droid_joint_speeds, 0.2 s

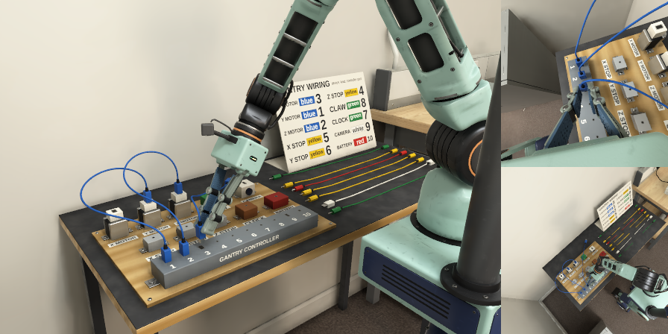R joints -62 27 -42 127 75 50 -126, 360 315 96, -4 55 -84, 100 2 -3, 16. Torso joints 308. Base. Camera -309 676 514, 76 -53 -37, -58 -82 -1

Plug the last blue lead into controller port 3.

[0.00, 0.01, 0.01, 0.02, 0.03, -0.03, -0.04, 1.00, 0.000, 0.000, 0.000, 0.00]
